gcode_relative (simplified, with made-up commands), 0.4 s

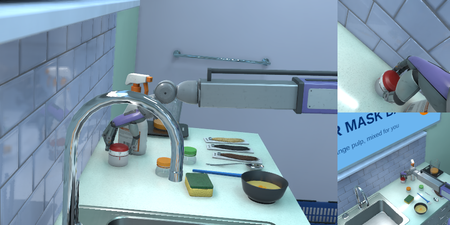R 845 369 961, 9 5 -99, 87 47 11, 54, tips 15 12 123, 22 82 123, 4 80 123, -12 72 120, -28 74 108. Camera 158 1519 1436, 40 -88 -25, -90 -44 9

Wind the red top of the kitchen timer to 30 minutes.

G91 G1 X-0.6 Y0.4 Z-0.5 A-0.1 B0.0 C-12.5 S39.5
M100 (thumb) -0.2 1.7 -0.6
M100 (middle) 0.4 1.6 0.2
